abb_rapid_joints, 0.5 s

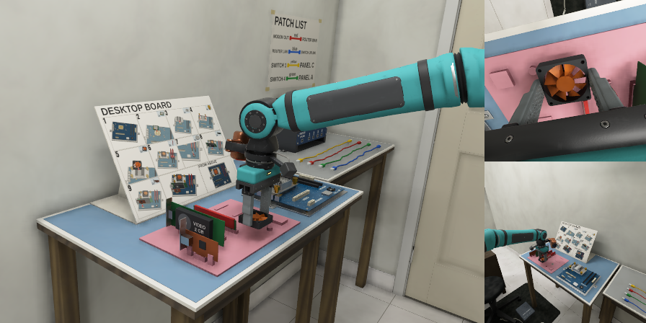R joints -10 14 94 0 72 10, 775 127 857, 0 0 -100, 0 100 0, 58. Base. Camera 331 849 1225, 54 -79 -28, -82 -57 6
MoveAbsJ [-10.1,13.7,93.9,-0.2,71.9,10.5], vmax, fine, tool0;
g_MoveTo 58.3;
Set_base [0.0,0.0,0.0];

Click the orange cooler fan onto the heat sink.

MoveAbsJ [0.6,17.1,84.4,-0.1,78.6,0.2], vmax, fine, tool0;
g_MoveTo 48.7;
Set_base [0.1,-0.1,0.0];
